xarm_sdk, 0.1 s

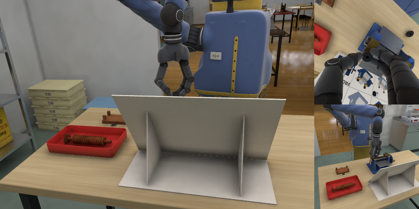R 771 -43 174, 1 0 -100, -67 75 0, 18, tips 0 -22 176, 15 18 177, -15 20 178. Camera 1589 312 492, -82 -43 -38, -44 89 -7
arm.set_servo_cartesian([771.4, -42.7, 174.0, -179.8, 0.4, -138.3])
arm.set_gripper_position(103)
arm.move_thumb(0.0, -21.6, 175.5)
arm.move_index(15.2, 18.3, 176.8)
arm.move_middle(-15.2, 20.2, 177.5)

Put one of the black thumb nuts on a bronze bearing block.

arm.set_servo_cartesian([770.2, -41.4, 171.9, -179.9, 0.4, -159.8])
arm.set_gripper_position(19)
arm.move_thumb(0.0, -3.6, 168.5)
arm.move_index(15.2, 7.7, 173.1)
arm.move_middle(-15.2, 5.2, 172.5)
